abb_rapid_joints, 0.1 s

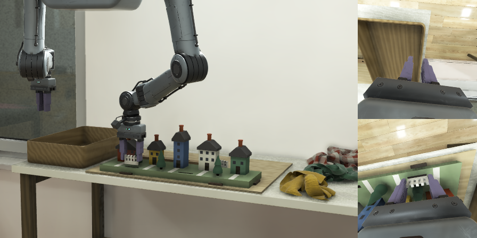R joints -4 17 -56 89 -20 -72 78, 202 -34 69, 0 0 -100, 1 100 0, 54. L joints -12 -5 28 110 15 -97 -50, 302 418 210, 0 0 -100, 12 99 0, 25. Torso joints 703. Base. Camera -1636 -990 517, 91 38 -15, 39 -92 1
T_ROB_R: MoveAbsJ [-3.7,17.1,-56.4,89.3,-20.2,-71.9,77.6], vmax, fine, tool0;
T_ROB_R: g_MoveTo 54.3;
T_ROB_L: MoveAbsJ [-12.5,-4.9,27.8,109.7,14.6,-96.8,-49.6], vmax, fine, tool0;
T_ROB_L: g_MoveTo 25.1;
Set_torso [703.1];
Set_base [0.0,0.0,0.0];

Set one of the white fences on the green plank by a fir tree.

T_ROB_R: MoveAbsJ [-1.8,17.9,-60.6,89.1,-16.9,-72.5,78.4], vmax, fine, tool0;
T_ROB_R: g_MoveTo 44.9;
Set_base [0.1,0.0,0.0];
